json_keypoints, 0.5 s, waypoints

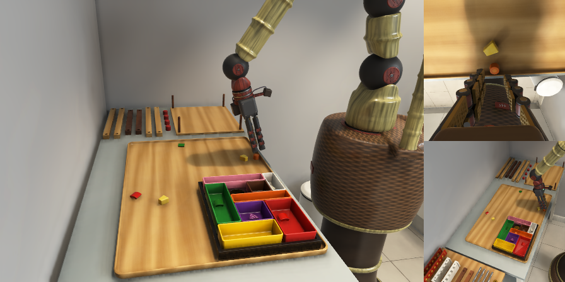R 421 103 927, -30 -10 -95, 33 -95 0, 34. Base. Camera 422 1164 1379, 13 -91 -39, -99 -15 3
{"arm": {"points": [456.5, 115.4, 1041.0, 412.2, 128.6, 927.0, 429.8, 77.6, 927.0]}, "base": [0.0, 0.0, 0.000]}

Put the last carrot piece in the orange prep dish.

{"arm": {"points": [454.7, 114.8, 1009.2, 410.2, 127.9, 895.3, 427.8, 76.9, 895.3]}, "base": [-0.1, 0.0, 0.000]}
